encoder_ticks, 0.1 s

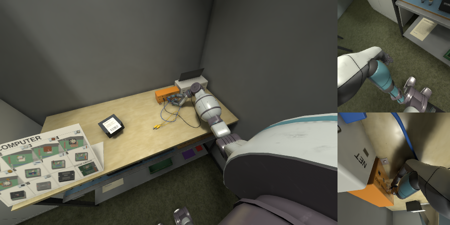R joints 33 27 10 77 70 -81 133, 769 -415 846, 75 66 -8, -26 18 -95, 0, tips 16 50 151, 26 71 155, 9 56 79. L joints -36 14 -1 132 -1 -75 77, 138 238 651, -18 -44 -88, -40 -79 47, 119, tips 21 14 152, 30 -130 154, 6 -130 154. Torso joints 524. Base. Head -31 49. Camera 149 -40 1496, 56 -33 -76, -51 -86 0
2429,2361,2160,2920,2845,1132,3563,0,16,50,151,26,71,155,9,56,79,1639,2208,2032,3547,2041,1200,2924,119,21,14,152,30,-130,154,6,-130,154,524,0,0,2048,1699,2606

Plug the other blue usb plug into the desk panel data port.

2423,2355,2160,2939,2826,1145,3601,0,21,61,148,27,55,150,9,56,78,1640,2209,2032,3546,2042,1199,2924,119,21,13,152,30,-130,154,6,-130,154,524,0,0,2048,1699,2606
